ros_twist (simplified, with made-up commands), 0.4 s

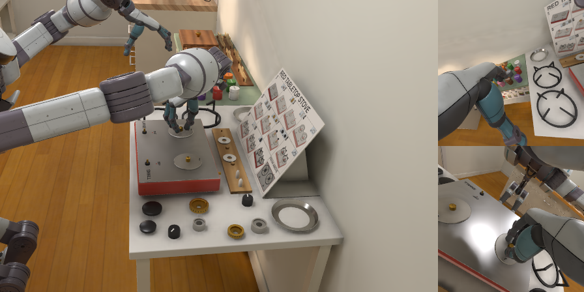R 743 104 88, 0 1 -100, -100 -8 -1, 15, tips 21 40 153, 34 76 155, 9 76 155. L 643 415 244, 1 0 -100, -94 -34 -1, 119, tips 22 29 142, 30 -145 144, 6 -145 145. Base. Camera 576 -1195 843, 19 82 -53, 98 -18 8

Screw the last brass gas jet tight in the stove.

right_twist: {linear: {x: 0.002, y: 0.002, z: 0.000}, angular: {x: 0.00, y: 0.01, z: 0.50}}
right_gripper: {position: 0.006}
right_thumb: {thumb_x: 0.000, thumb_y: -0.003, thumb_z: 0.000}
right_index: {index_x: 0.000, index_y: -0.016, index_z: 0.000}
right_middle: {middle_x: 0.000, middle_y: -0.015, middle_z: 0.000}
left_twist: {linear: {x: 0.000, y: 0.000, z: 0.000}, angular: {x: 0.00, y: 0.00, z: 0.00}}
left_gripper: {position: 0.119}
left_thumb: {thumb_x: 0.000, thumb_y: 0.000, thumb_z: 0.000}
left_index: {index_x: 0.000, index_y: 0.000, index_z: 0.000}
left_middle: {middle_x: 0.000, middle_y: 0.000, middle_z: 0.000}
cmd_vel: {linear: {x: 0.000, y: 0.000}, angular: {z: 0.000}}
